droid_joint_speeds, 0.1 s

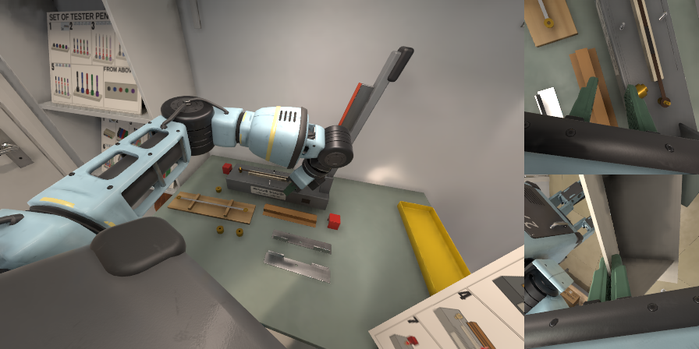R joints 154 65 -110 107 -40 107 -8, 353 -311 281, -41 28 -87, 72 -49 -50, 3. L joints 122 27 -102 90 80 -103 -37, 553 217 101, 8 44 -89, 99 -15 1, 36. Torso joints 424. Base. Head 37 39. Camera 174 51 483, 62 46 -63, 60 -80 0

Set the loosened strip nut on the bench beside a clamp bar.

[0.00, -0.01, 0.00, -0.01, 0.00, 0.01, 0.00, 1.00, 0.26, -0.19, -0.68, 0.68, -1.06, 0.28, -0.53, 0.67, -0.003, 0.000, 0.000, 0.00, 0.00, 0.00]
